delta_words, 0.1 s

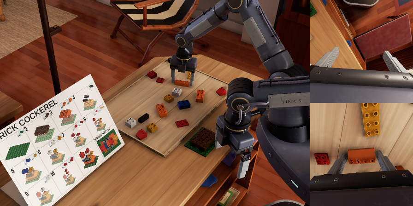R 133 1059 1443, 0 100 0, 97 0 -26, 74. L 215 816 751, 0 100 0, 38 0 -92, 110. Base. Camera 1084, 1 64 77, 100 -1 0

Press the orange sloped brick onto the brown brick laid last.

R right 0 tipaway 0 close 40 L tipaway 0 B500500500
